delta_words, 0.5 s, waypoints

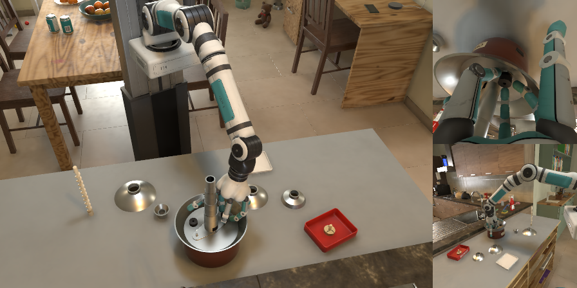R 24 986 765, -23 96 -18, 42 -7 -91, 33, tips 0 -24 147, 102 -33 139, 14 19 146, -14 20 147, -109 -36 132. Base. Camera 1096, 0 67 74, 100 0 0

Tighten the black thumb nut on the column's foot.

R left 1 up 1 tipnear 1 ccw 12 tipright 6 close 23t500508500i511496490m496494501r504494500l497499497 B500500500
